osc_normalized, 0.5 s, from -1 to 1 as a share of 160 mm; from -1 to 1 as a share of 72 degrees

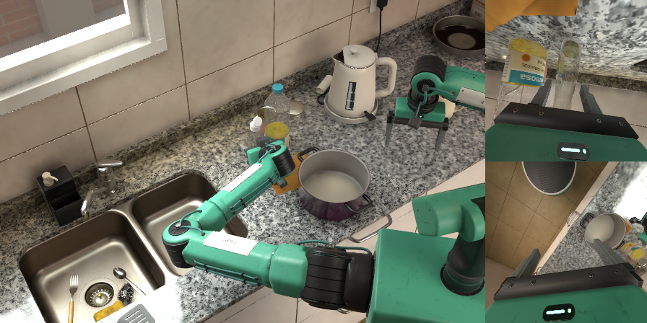R 493 93 1255, 0 0 -100, 0 100 0, 110. L 673 529 984, 71 50 -50, -57 82 0, 58. Camera -682 247 2372, 67 16 -72, 21 -98 -2

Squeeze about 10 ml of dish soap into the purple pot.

[0.000, 0.000, 0.000, 0.000, 0.000, 0.000, -1.00, 0.012, 0.007, -0.006, 0.000, 0.000, 0.000, 0.46]
